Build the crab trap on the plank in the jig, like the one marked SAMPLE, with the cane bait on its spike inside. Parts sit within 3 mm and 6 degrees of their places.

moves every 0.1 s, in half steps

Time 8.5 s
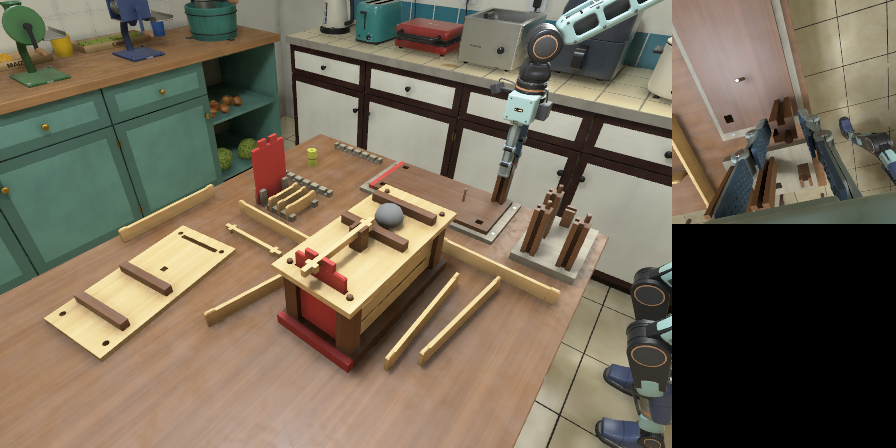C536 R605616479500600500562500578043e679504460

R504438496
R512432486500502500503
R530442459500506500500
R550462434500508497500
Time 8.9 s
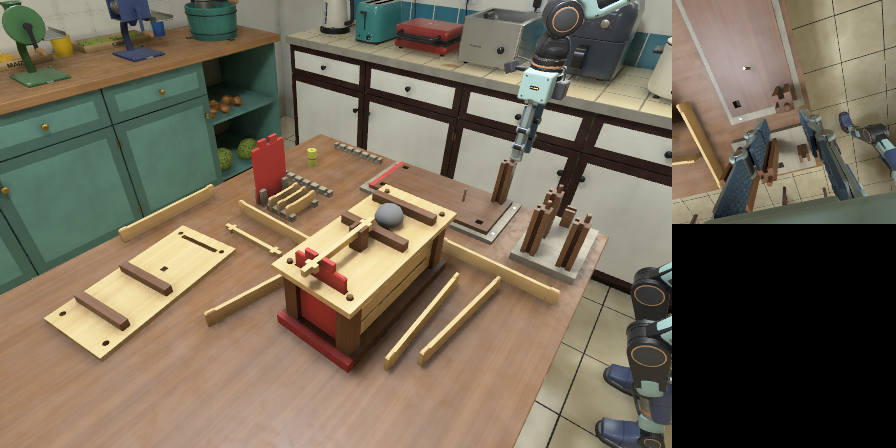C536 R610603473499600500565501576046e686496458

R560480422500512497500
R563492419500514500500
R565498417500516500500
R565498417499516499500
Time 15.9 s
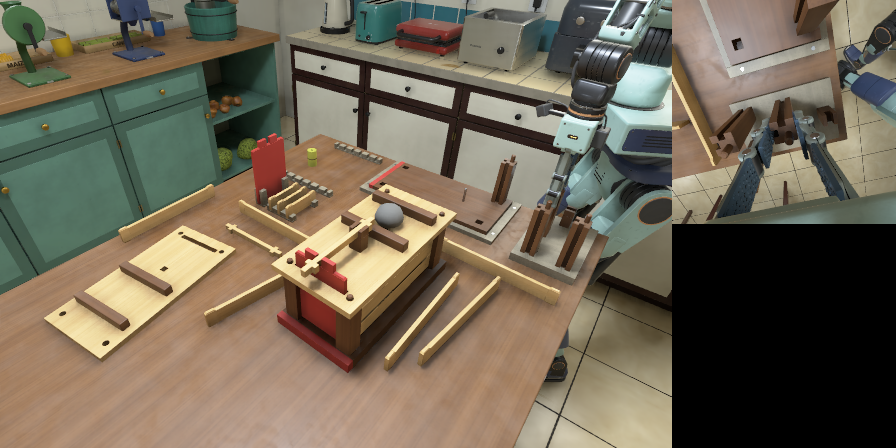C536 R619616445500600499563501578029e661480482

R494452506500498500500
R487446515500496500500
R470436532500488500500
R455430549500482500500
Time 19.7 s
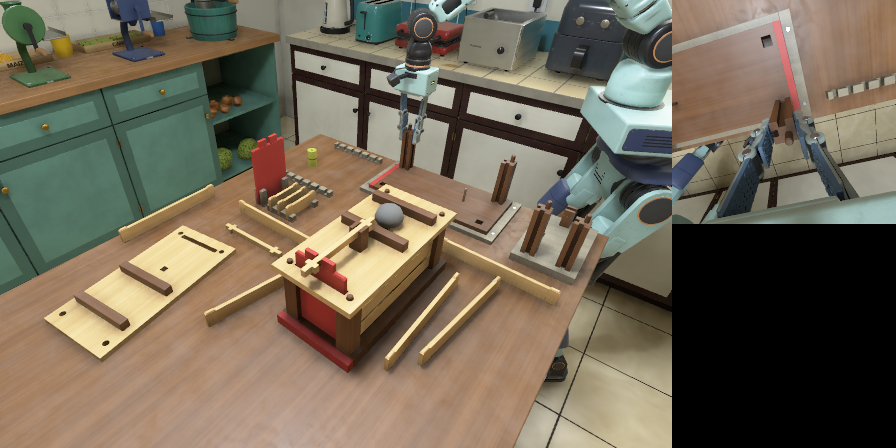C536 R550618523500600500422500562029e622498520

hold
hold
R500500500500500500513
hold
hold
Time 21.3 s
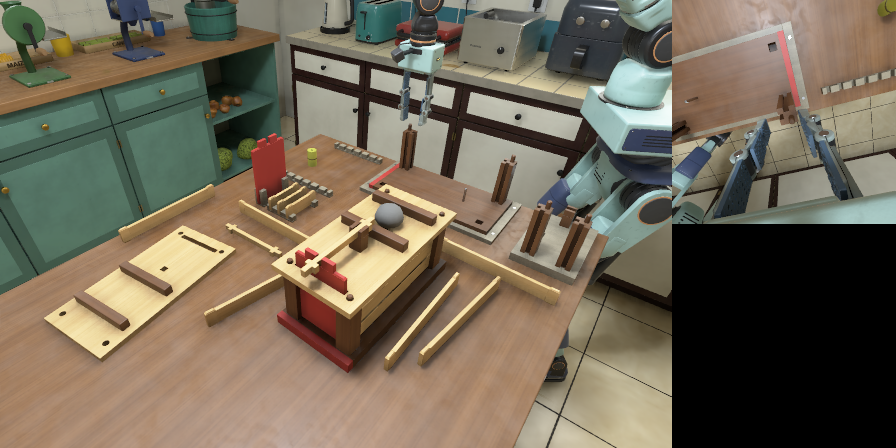C536 R550603522500600500422500562045e629490519

R558490416
R561498413
R562500412
R562502409
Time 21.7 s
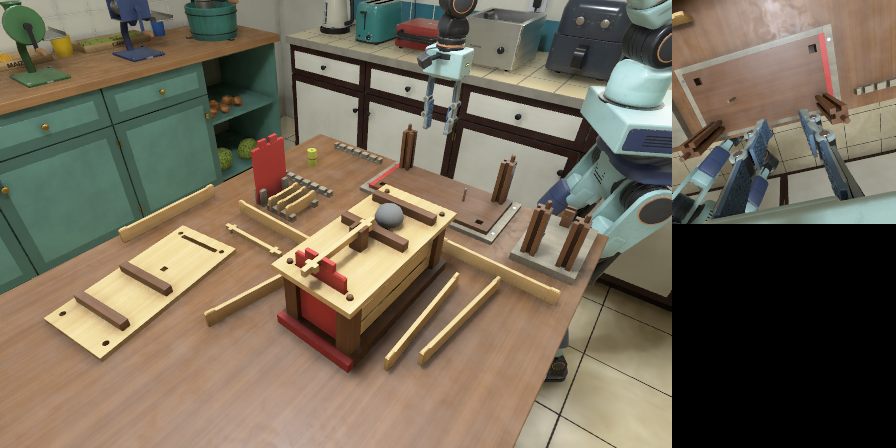C536 R565601501500600500422500562046e638483511

R561500413
R561500413
R563500410
R562500412
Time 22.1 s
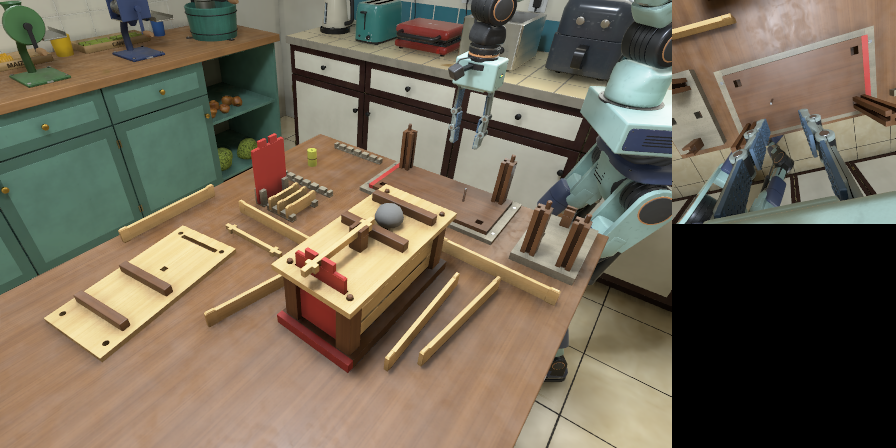C536 R578601481500600500422500562046e645480504

R561500413
R562500412
R562502412
R561500410500500500500
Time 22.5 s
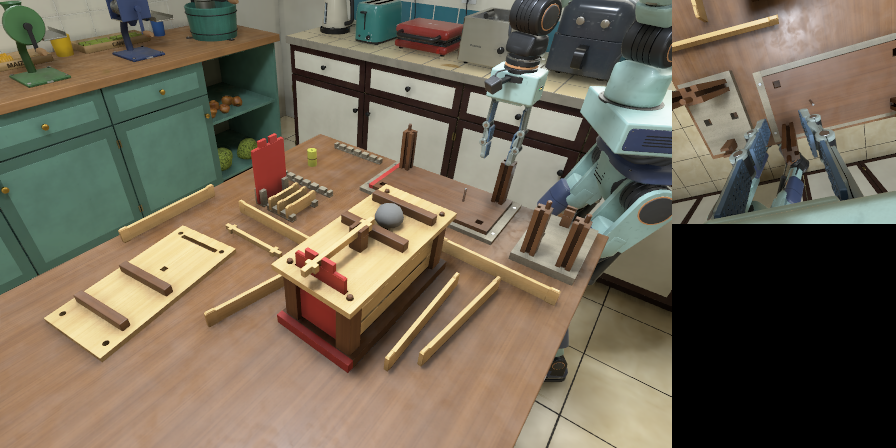C536 R591602462500600500422500562046e651478498

R562500412
R562500412
R562502412
R561502413
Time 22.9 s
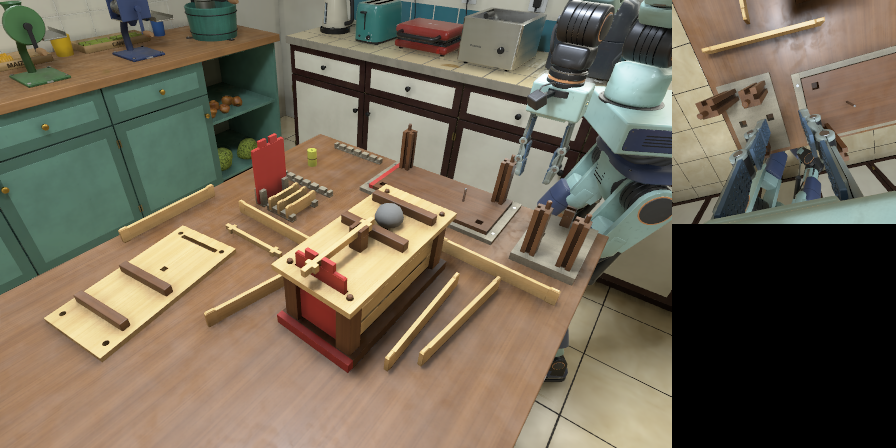C536 R605602442500600501422499562046e655478490

R561502413e519510456
R558504416
R551508426
R539512445
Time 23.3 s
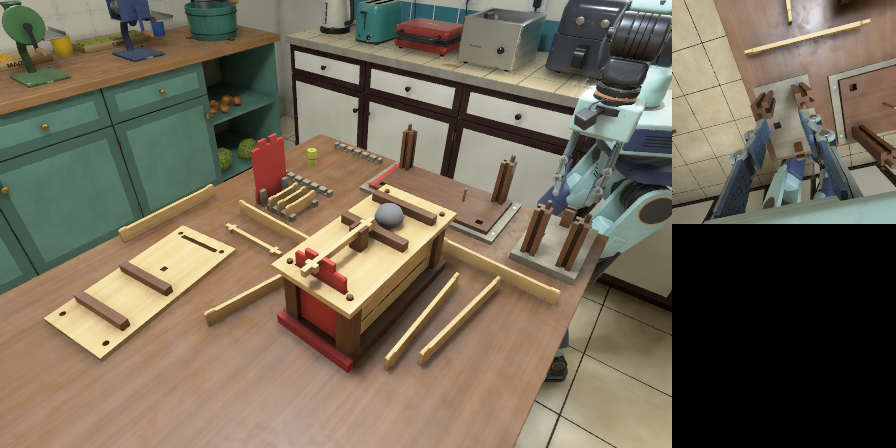C536 R617603424500600501422499562046e659481481

R526514464
R516516476
R506510489
hold
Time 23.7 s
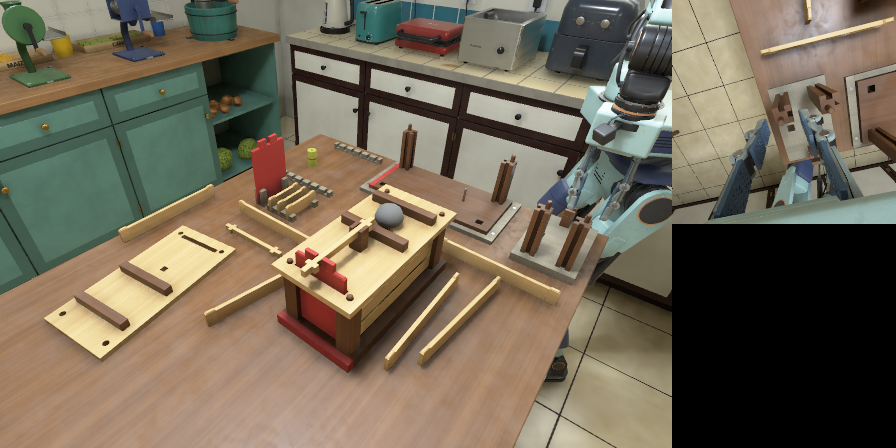C536 R621606418500600501422499562046e659483477

hold
R500516500
R500534497
R499546499500502500500
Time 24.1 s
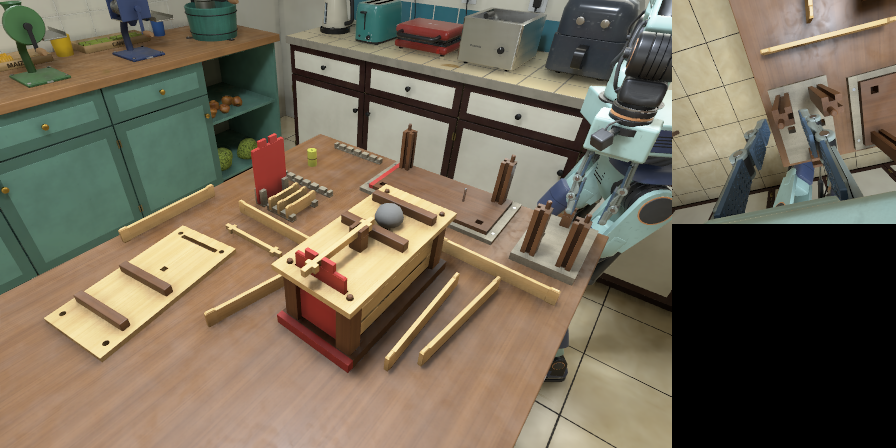C536 R621609418500600500422500562046e658484476

R500548500
R500542500
R500530500
R500514500
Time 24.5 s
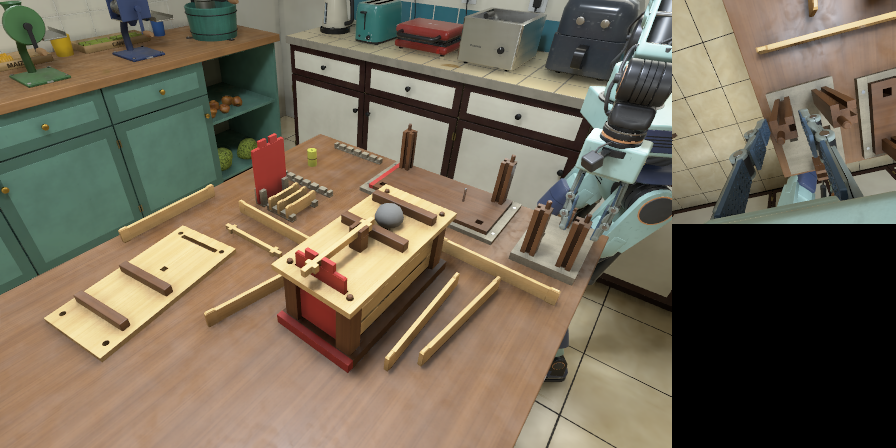C536 R621618418500600501422500563046e655488472

R500504500
hold
R500500500500500500460
R500500500500500500460
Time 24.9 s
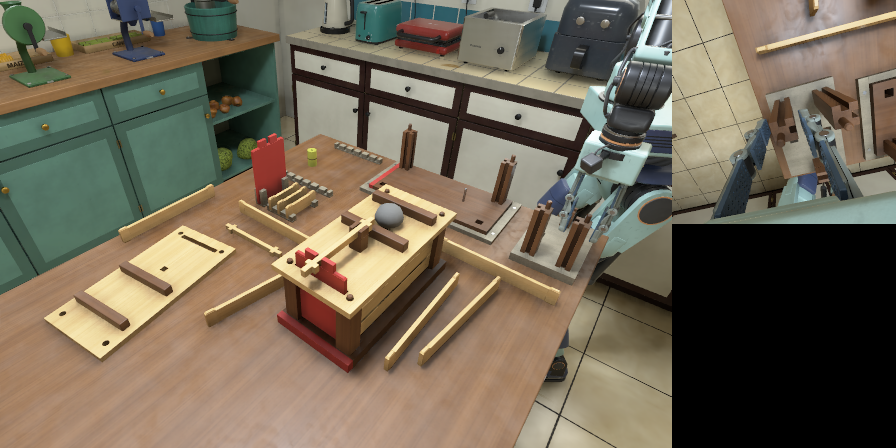C536 R621619418500600500422500563042e655488472

R500500500500500500460
R501500501500500500463
hold
hold
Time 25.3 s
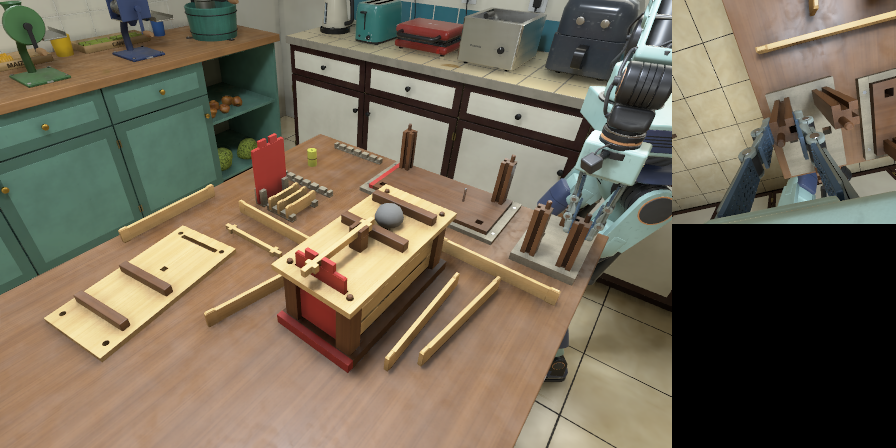C536 R621619418500600500422500563029e655488472

hold
hold
R500484500
R499466499
R499448499
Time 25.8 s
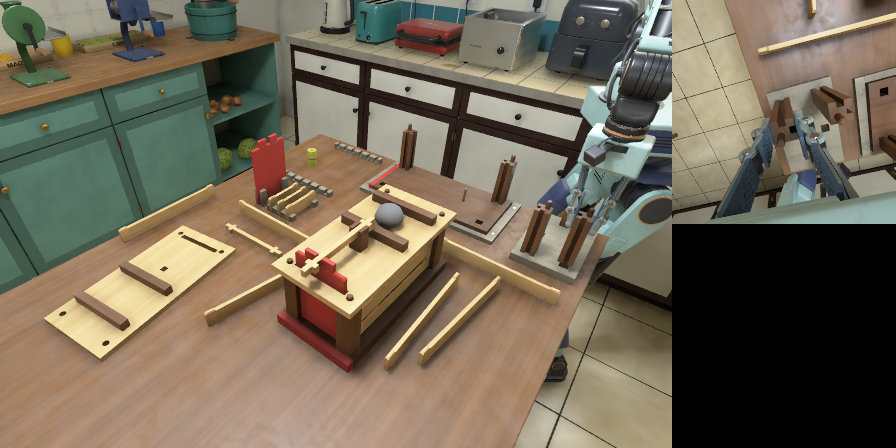C536 R621615418500600500422500563029e656487473

R500436500
R500418500
R499402501
R494392506500502500500
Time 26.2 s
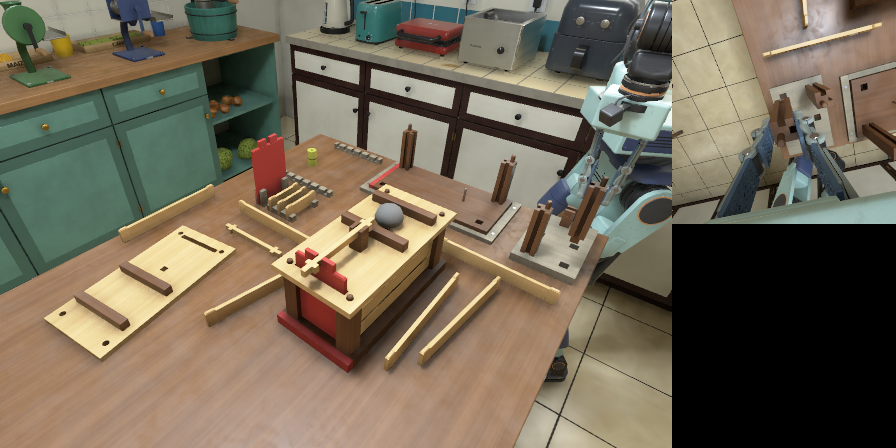C536 R621598418500600500422500563029e661480480

R486394511500506500500
R467410529501520499500
R446430547501536499500
R430460560500552500500
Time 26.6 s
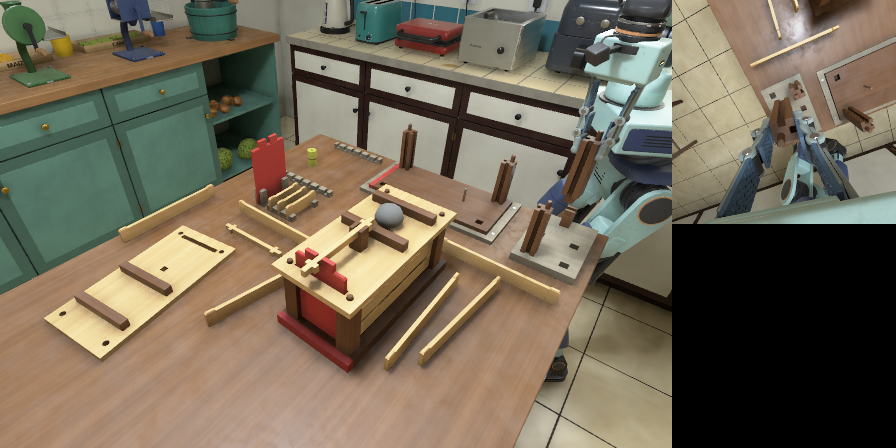C536 R612576426500600500437500577029e664475489

R426490564500562500500
R428512561500566500500
R431522558500568500500
R434526559501568501500
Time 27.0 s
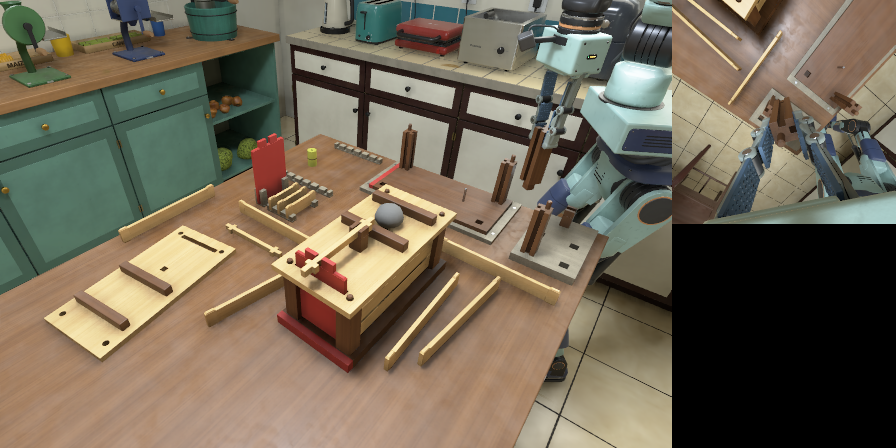C536 R596579440500600500483500599029e660476491

R437526556501570501500
R440526553501568501500
R441524552501566501500
R443524550500568500500e478516488
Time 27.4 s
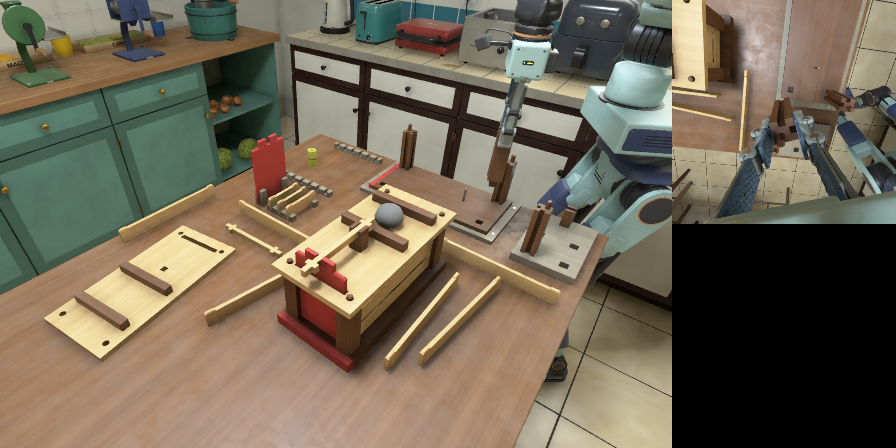C536 R583585451500600500534500594029e655479490

R443524550500568500500
R443524550500568503500
R444524552501568501500
R443524550500568500500
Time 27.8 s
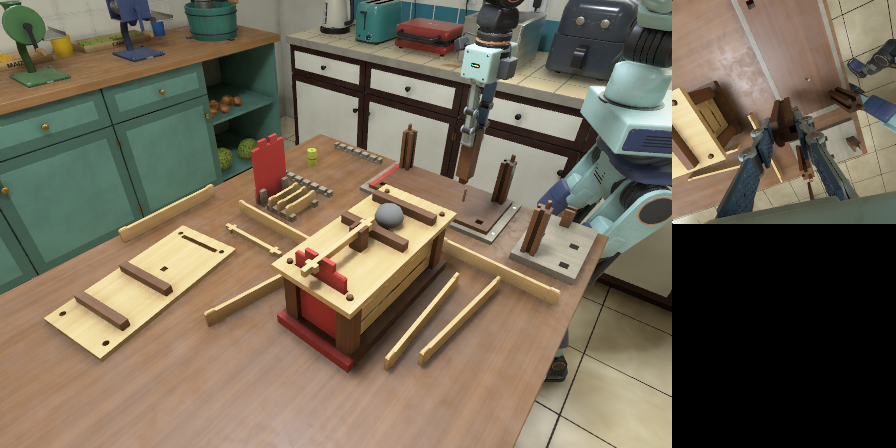C536 R571590463501600500577500564029e648483488

R441524549500566500500
R443524550500566503500
R443526553500568503500
R438526554501568501500
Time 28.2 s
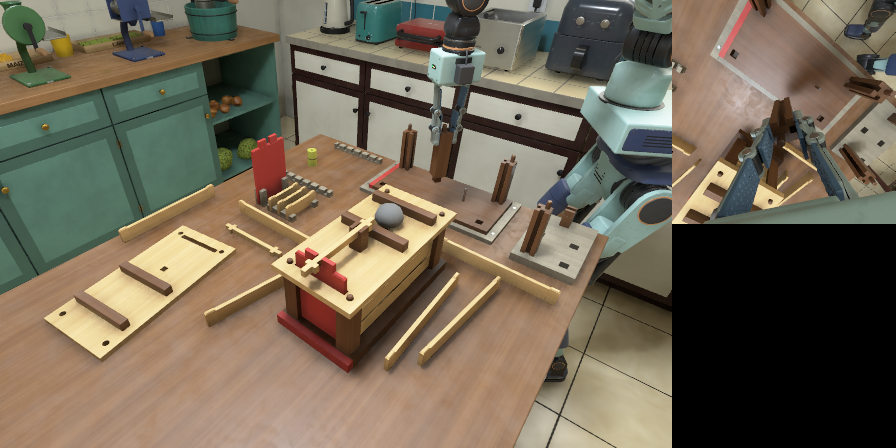C536 R558596474500600500599500517029e639490487

R437526556501566501500
R434528559501568501500
R431530561499568501500
R428534561499564501500
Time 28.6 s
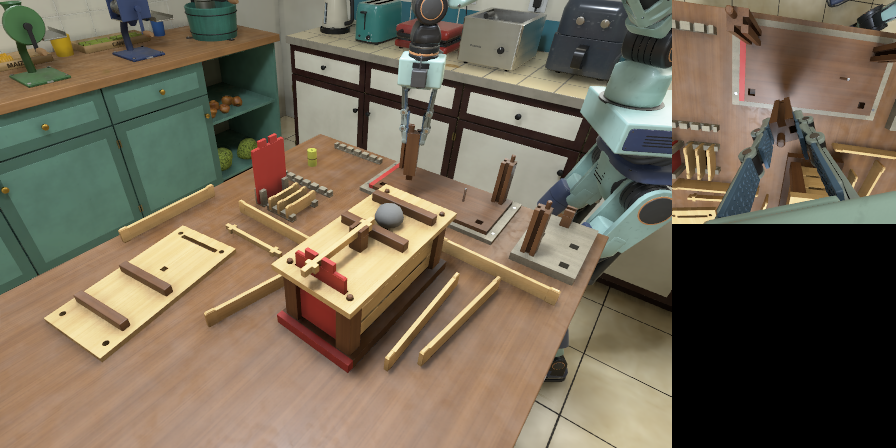C536 R544602487501600500594499466029e627501487

R431534561501556501500
R441534552501544501500
R456530538500530503500
R473524524500518503500
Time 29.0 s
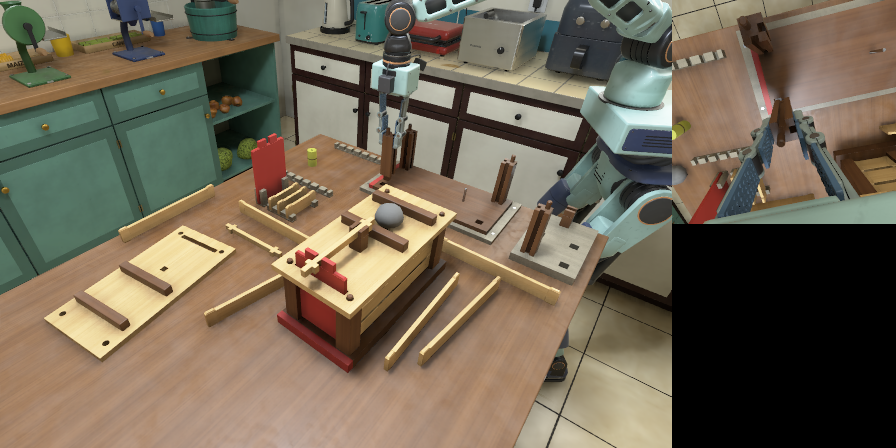C536 R532609498500600500580500440029e617513492

R484520513500510503500
R493512507
hold
hold
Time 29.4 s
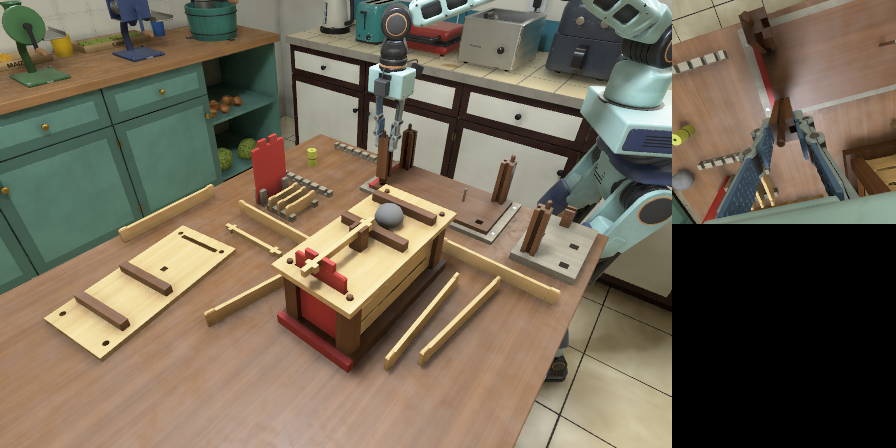C536 R531612499499600500578500437029e615516493

hold
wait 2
R500502500
R499506501499500499500
R499512501
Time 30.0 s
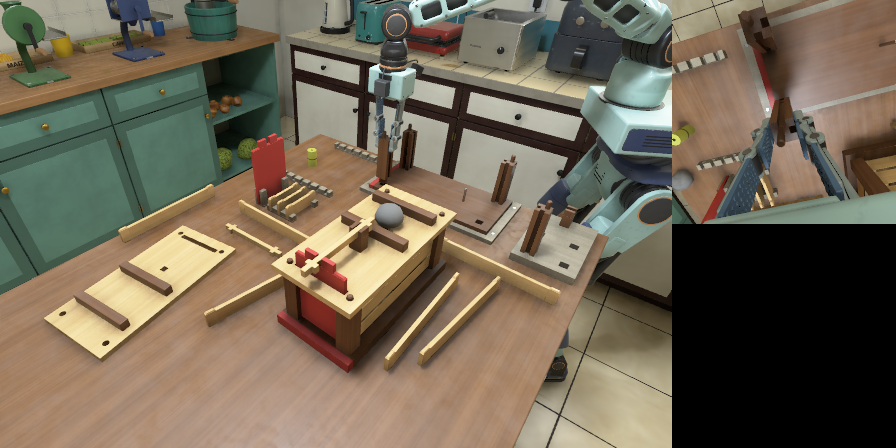C536 R531612499500600500578500438029e615516493

R500516500
R501518499
R500520500
R500520500
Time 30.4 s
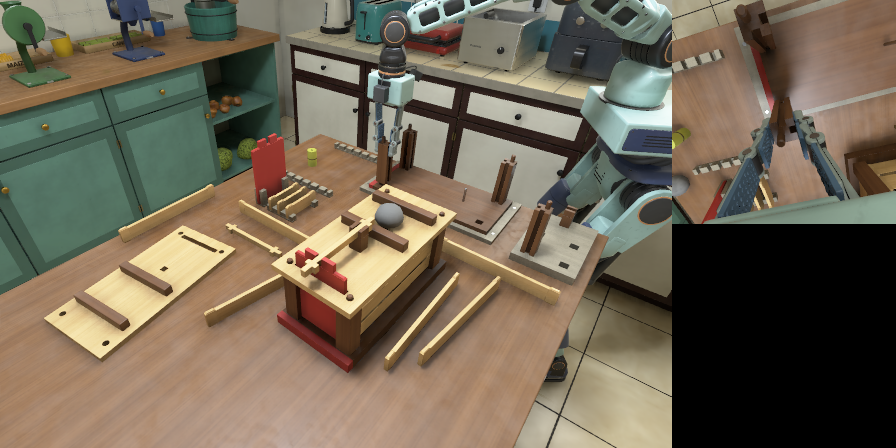C536 R531616499500600500578500437029e614518493

R500518500
hold
hold
R500504500500500500514
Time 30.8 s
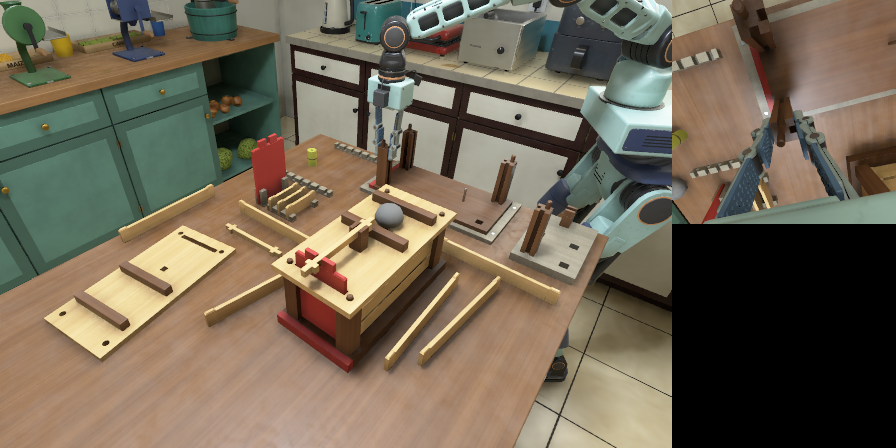C536 R531618499500600499578500438029e613519493

hold
hold
hold
hold
hold
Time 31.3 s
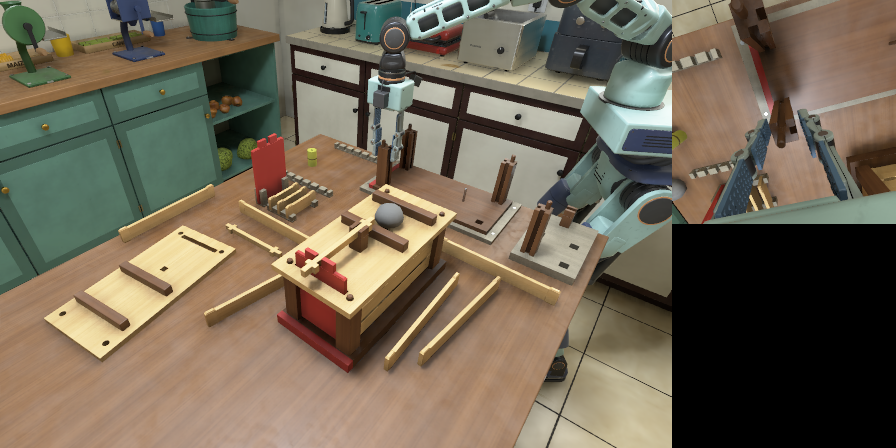C536 R531619499500600499578500438043e613519493

R500480500
R500458500
R500432500
R506422494500498500503
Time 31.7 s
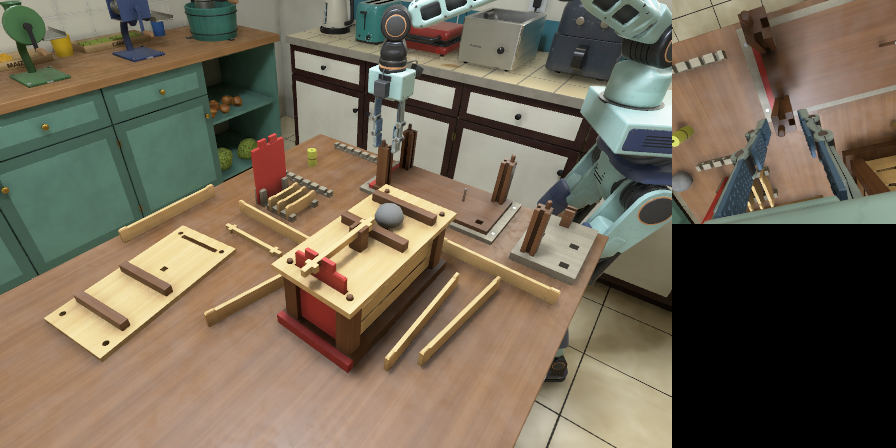C536 R531610499500600499578500438043e615515493

R531440472500488500500
R560468447500474500500
R573490432501464499500
R579498426501458499500e559452460
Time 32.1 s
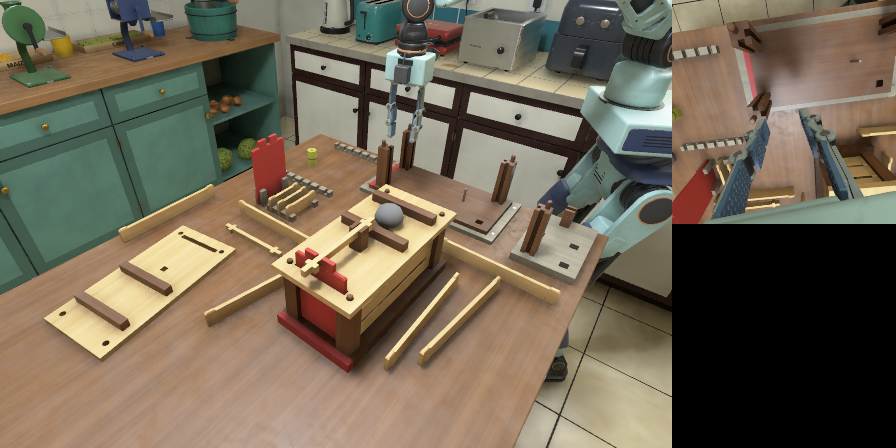C536 R541601489499600499588500452046e625503488

R582500426501452499500
R583498428501450499500
R582500429501448499500
R579502429499446499500
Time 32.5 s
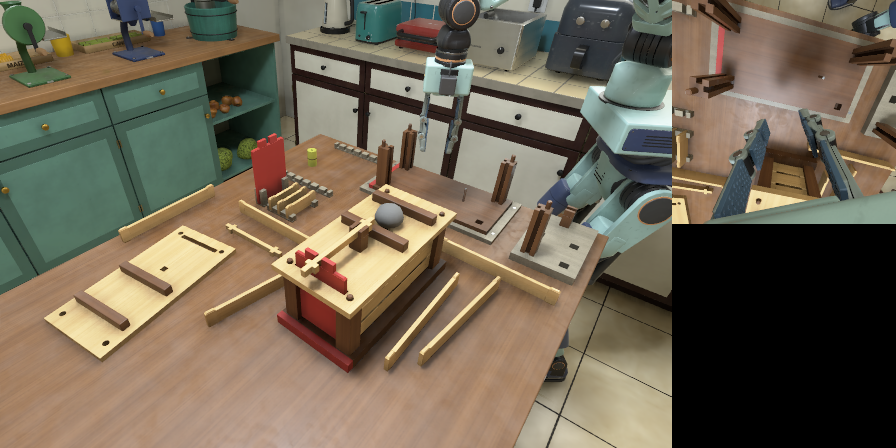C536 R557601475499600500598501482046e638493482

R579500429499444499500
R580500428501442499500
R582500426501442499500
R582500426501444499500
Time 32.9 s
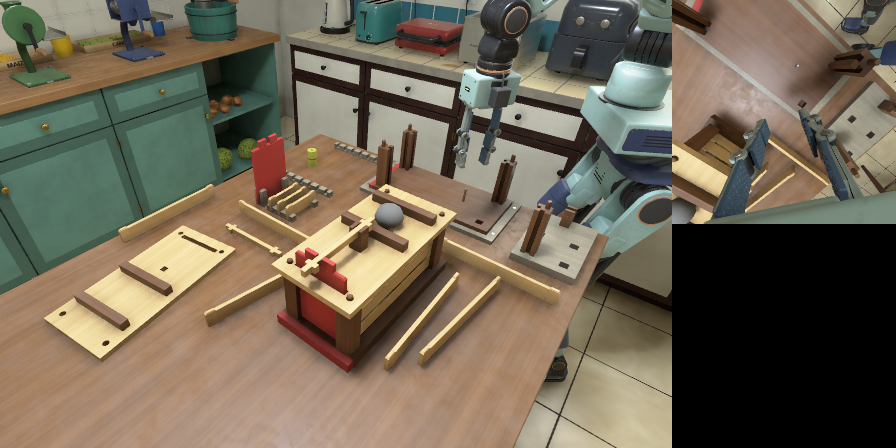C536 R576602457499600500595501531046e649486481

R579500429499448499500
R580502428499448499500
R579502429501454499500
R574504430500460500500
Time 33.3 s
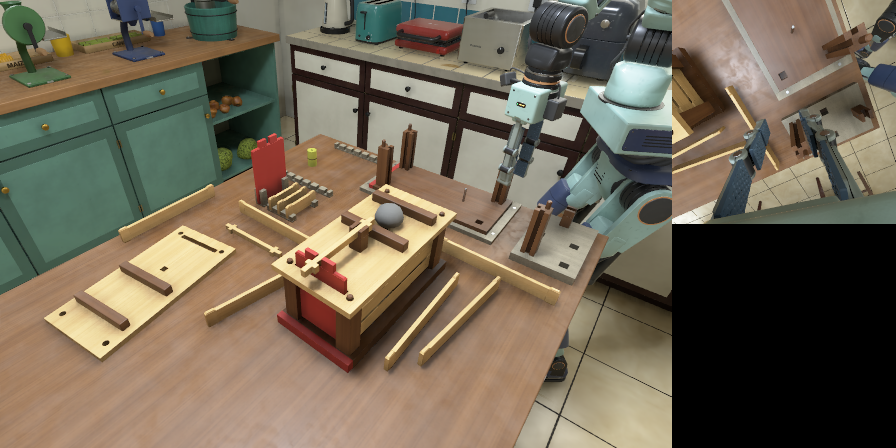C536 R592602443499600500579501561046e657483479

R564508443499468499500
R552510455499476499500
R534514469500486500500
R520516480500494500500
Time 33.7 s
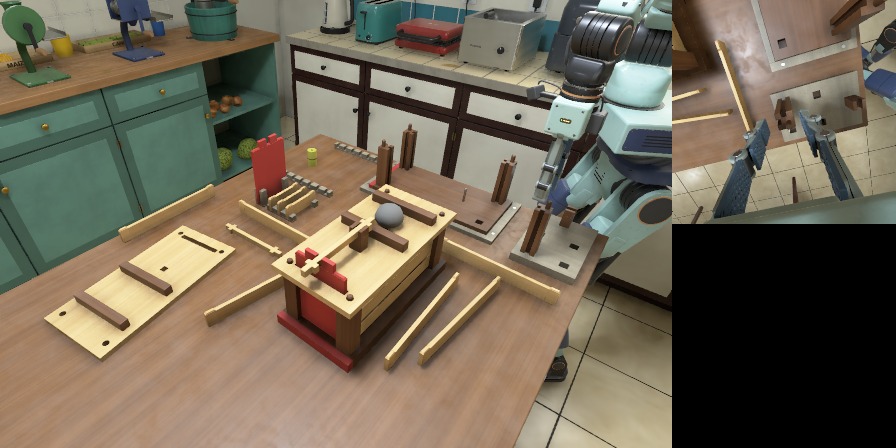C536 R605604431499600500563501578046e661483476

R509510492
R501504499
R500500500499500499500
R500500500
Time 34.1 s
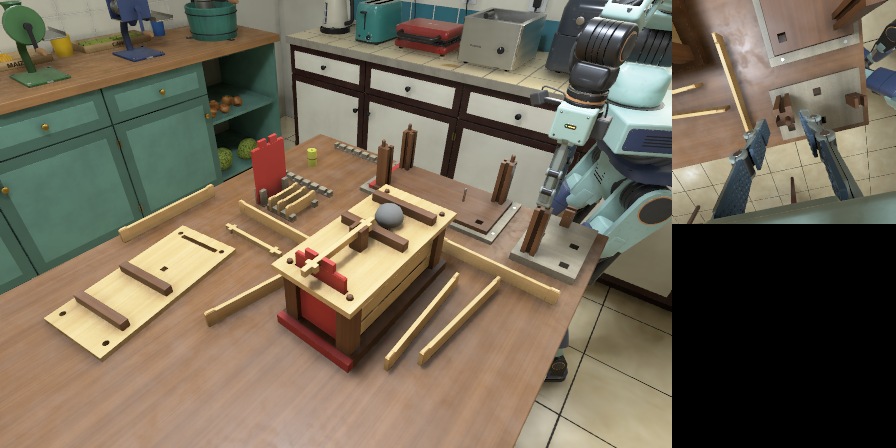C536 R606606429499600500562501578046e660483476

hold
R500504500
R500516500
R500532500500502500500
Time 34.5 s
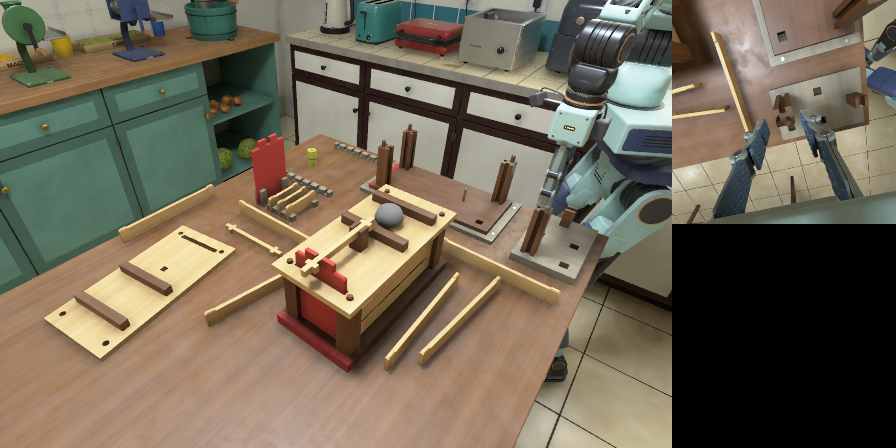C536 R606607429500600500562501578046e660484475

R500546500
R500550500
R500542500
R500528500
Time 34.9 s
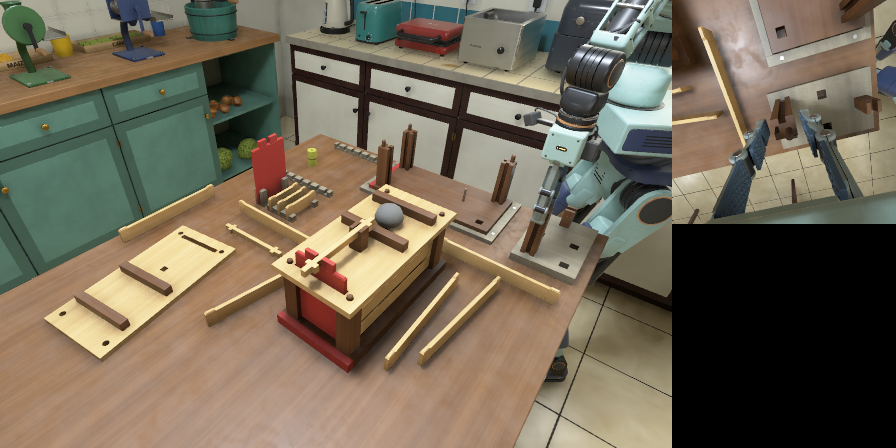C536 R606617429500600500563500578046e657488471

R501514501
hold
hold
R500500500500500500460
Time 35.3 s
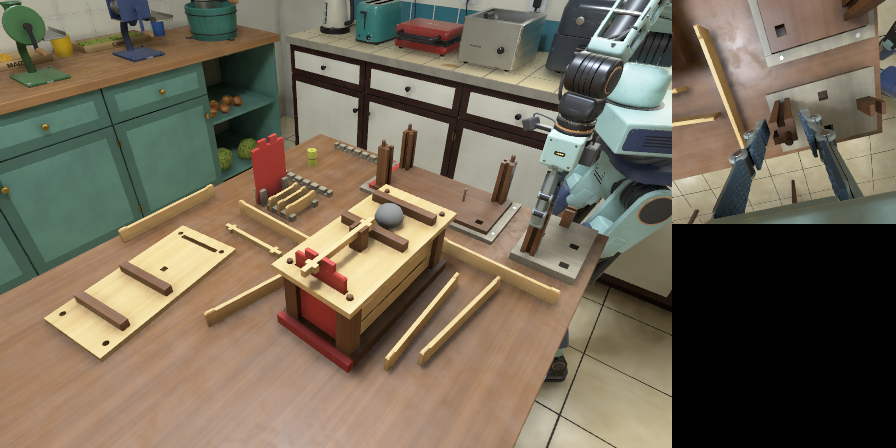C536 R606619430500600500563501578046e656489471

R500500500500500500460
R500500500500500500460
R500500500500500500466
hold
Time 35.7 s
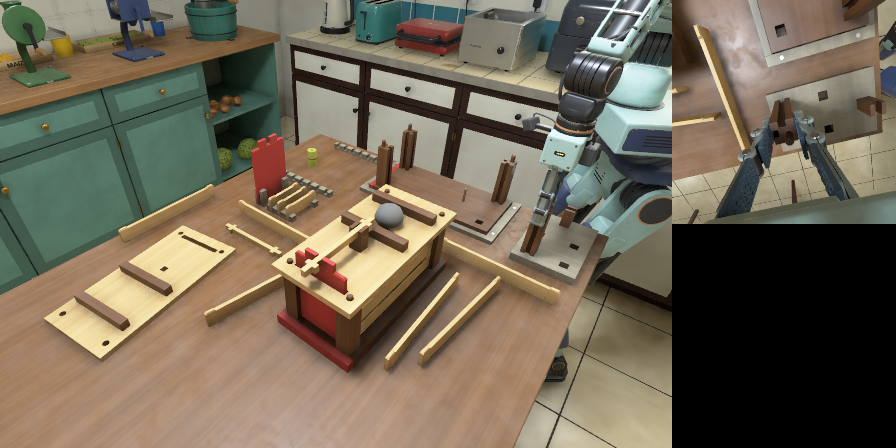C536 R606619430500600500563501578029e656489471

hold
hold
hold
R500484500
R499468501
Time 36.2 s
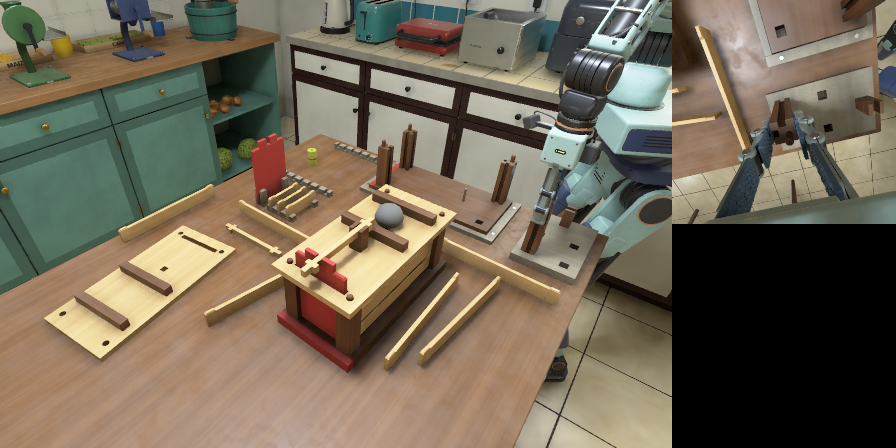C536 R606616430500600500563501578029e656488471

R494454514500504500500
R485448531500512500500
R475450555500522500500
R466454577501532499500
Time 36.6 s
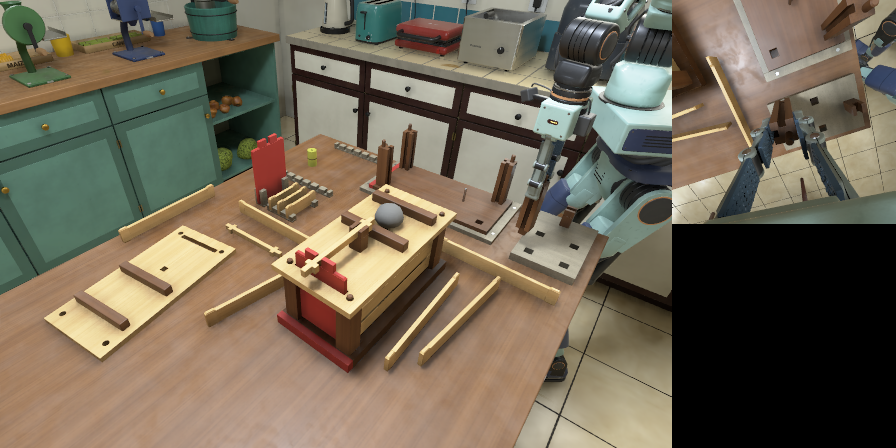C536 R602606439499600499572501570029e659482478

R463462586501540499500
R459466590501548499500
R461470591500552500500
R461472591500554500500
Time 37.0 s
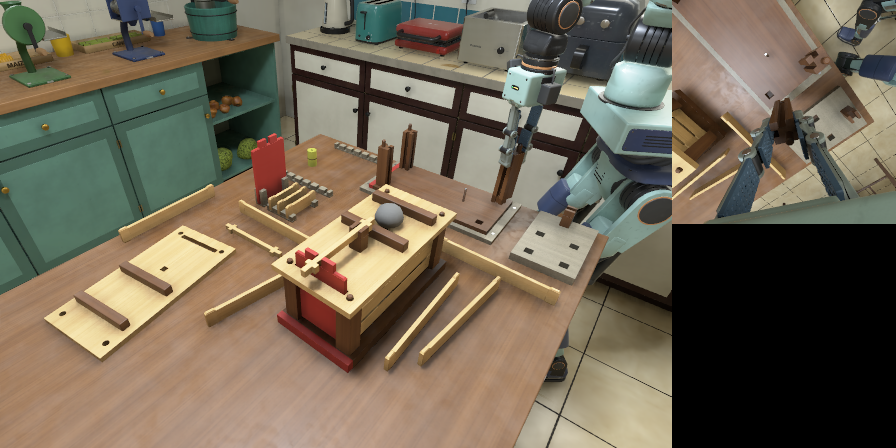C536 R594599458500600499592501539029e660478487

R461472591501556499500
R459472593501560499500
R459472590503560500500e498496513
R459470590503562500500
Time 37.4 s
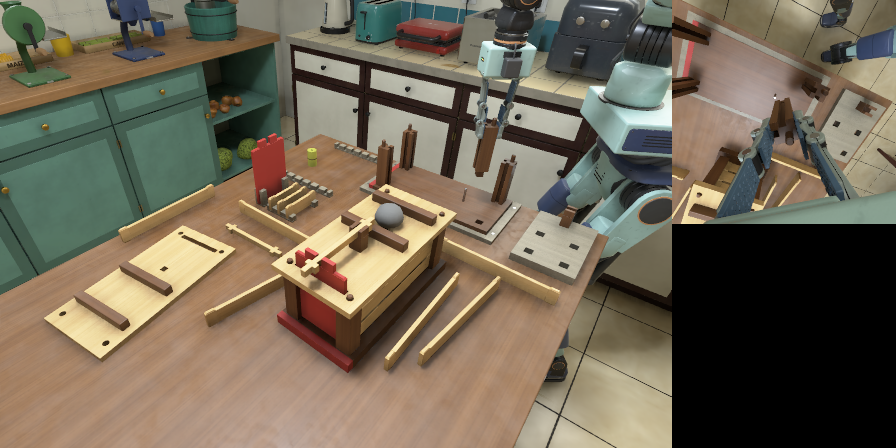C536 R585592479500600499600500494029e659476492

R462470590503562500500
R461472591500562500500
R459472590500562500500
R459472590503560500500
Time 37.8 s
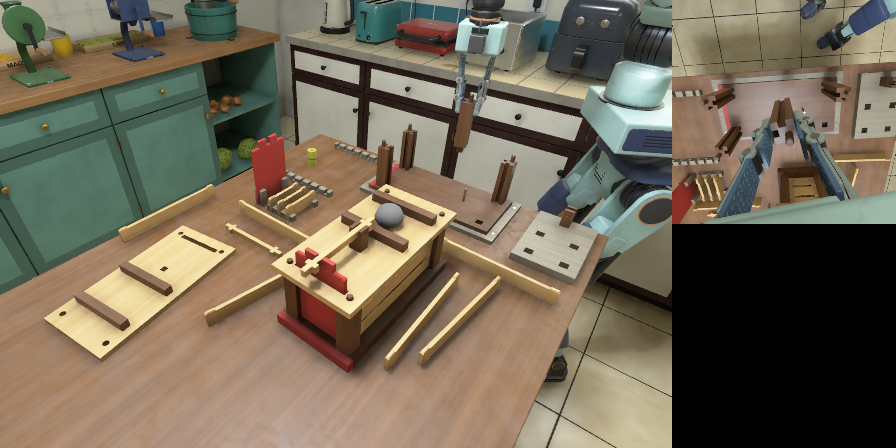C536 R577586499500600499586499449029e656476495

R459472593503558500500
R461472591500556500500
R461472591500552500500
R461474589501546501500
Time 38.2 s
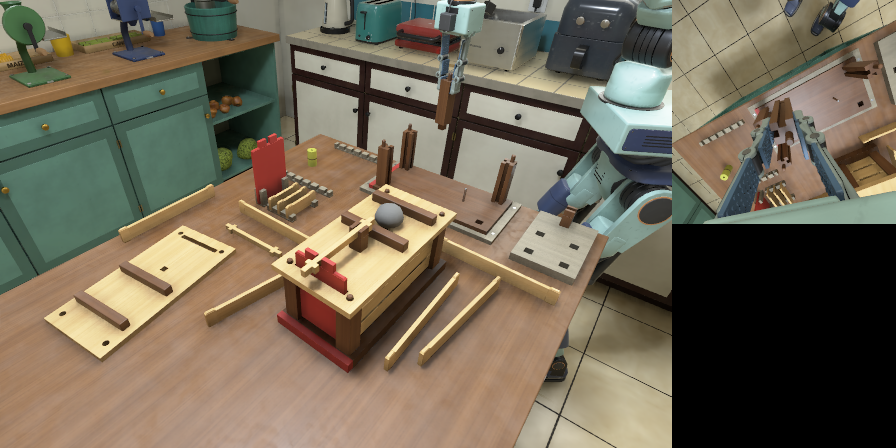C536 R568580519501600499558499419029e649479498

R464474583501540501500
R471478570500532500500
R477484553500522500500
R483488537501514501500
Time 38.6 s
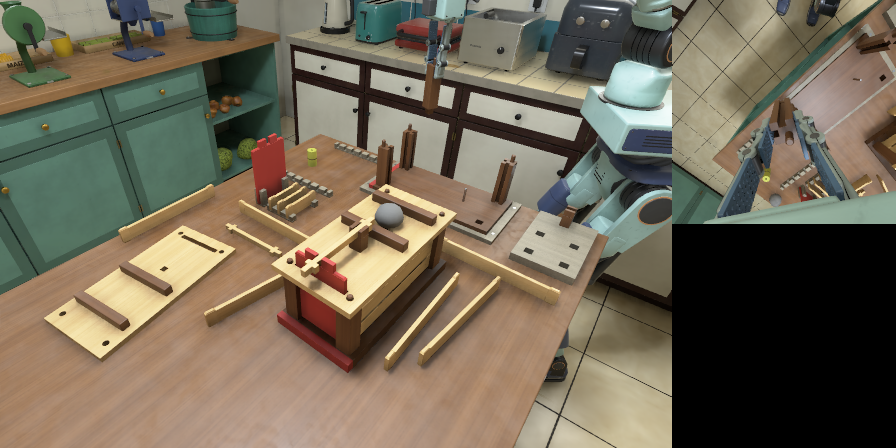C536 R563576532501600499540499408029e641483501

R491494517
hold
hold
hold
B499500501
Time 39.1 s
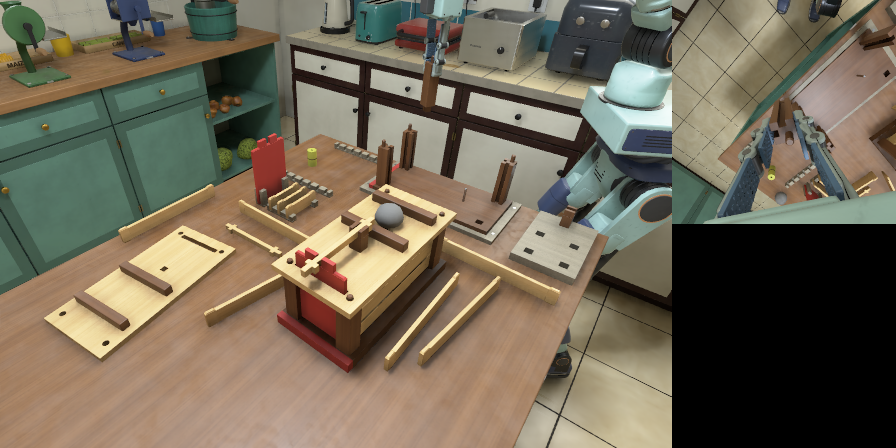C536 R562575535500600500538500407029e641483502

B498501508
B496504520
B494506535
B492508549
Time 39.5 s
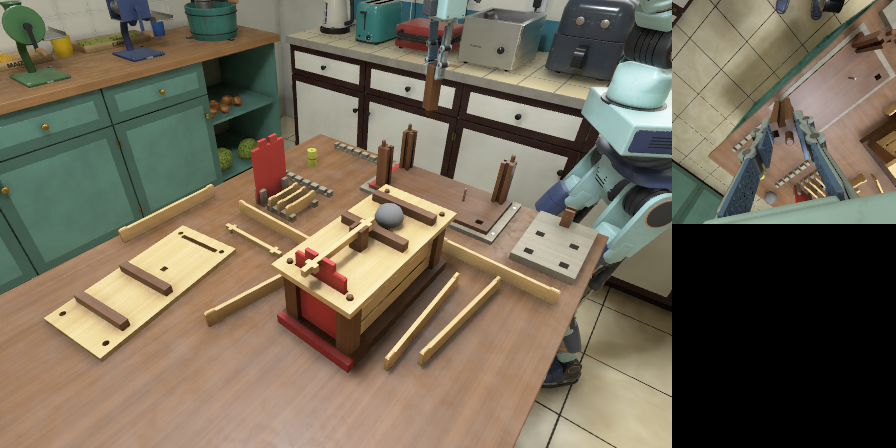C536 R562575525500600499543499410029e643483497

B490509559
B488510566
B487510570
B487510572
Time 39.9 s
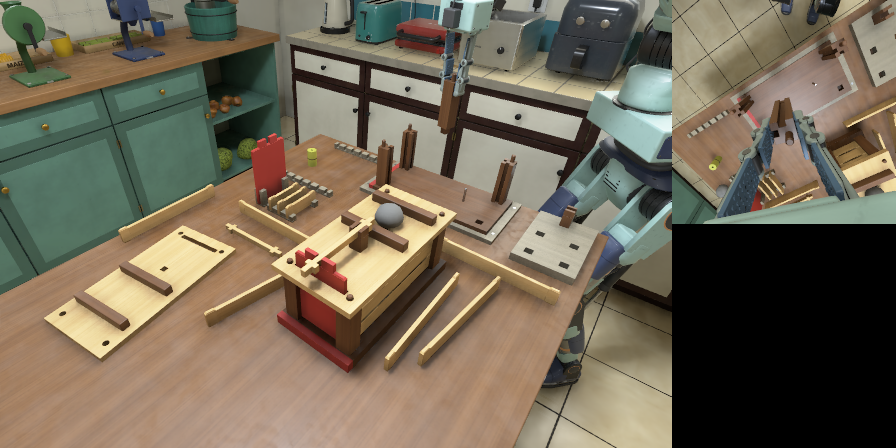C536 R568575494500600500560500420029e653483482

B488510570
B489510565
B490508555
B492506544
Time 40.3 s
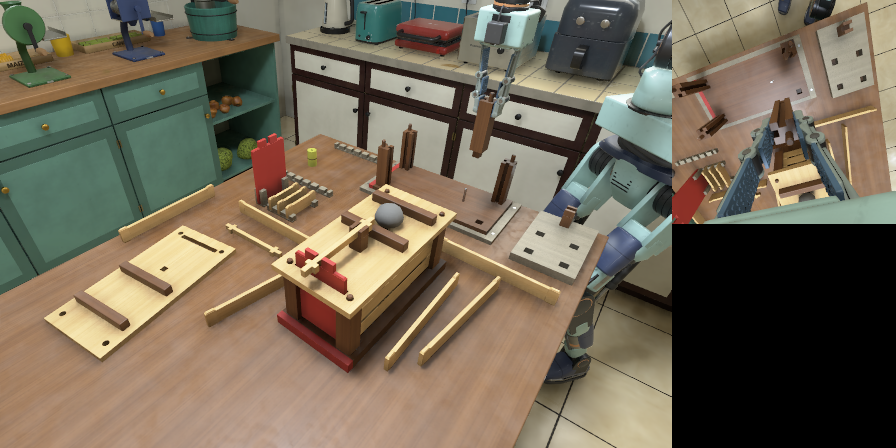C536 R580575464500600500574500433029e665483469

B495504531
B497503517
hold
hold
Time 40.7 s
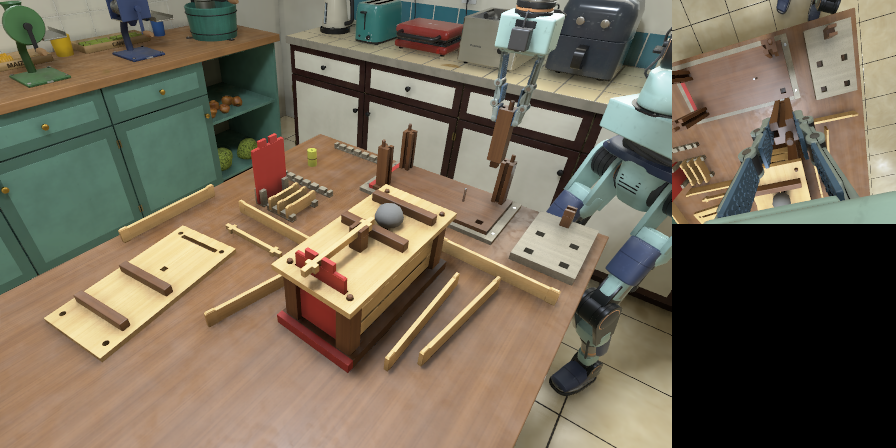C536 R586575455500600500578500438029e670483465

hold
hold
hold
R500518500
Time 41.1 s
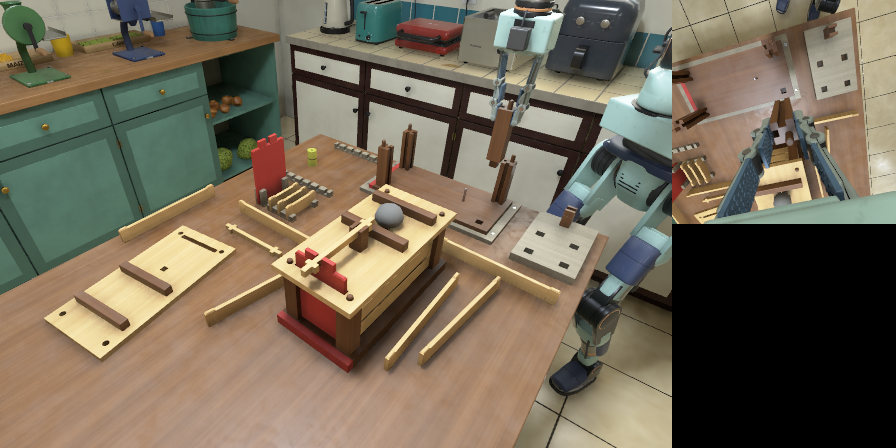C536 R585575456500600500578500438029e670483465

R501542501
R503570500
R503586500
R503598500
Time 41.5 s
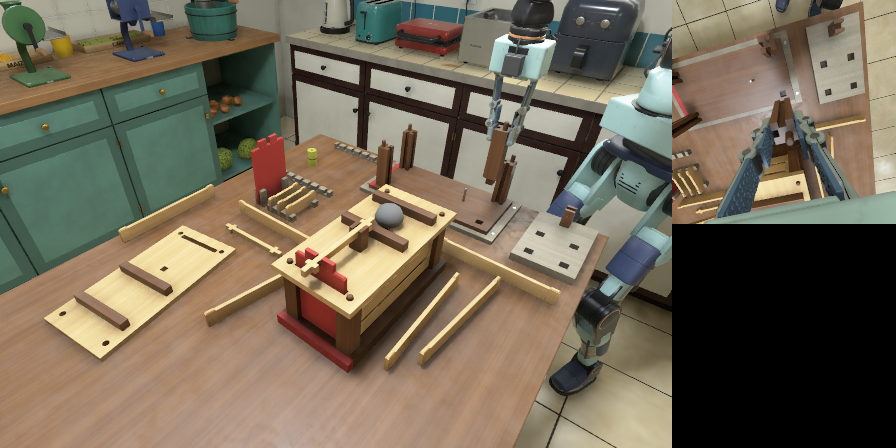C536 R586589455500600500578499438029e667486463

R503600503500500503500
R501584501
R503564500
R501542501
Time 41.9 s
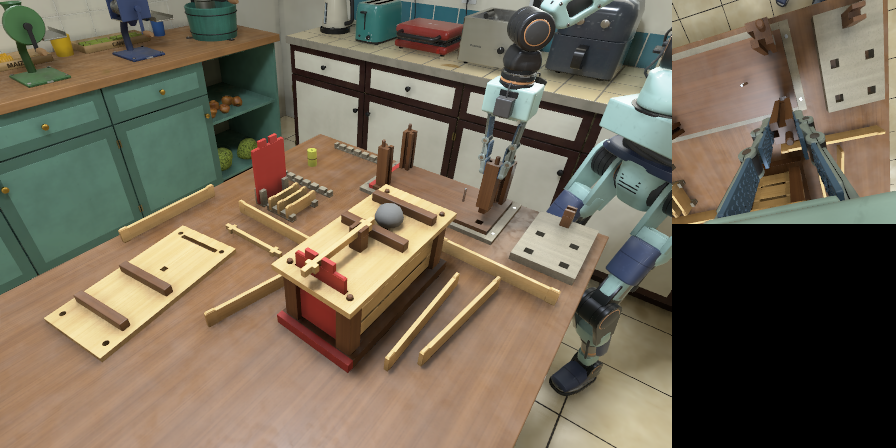C536 R586607456499600500578500438029e662492459

R501530501
R500514500
hold
hold
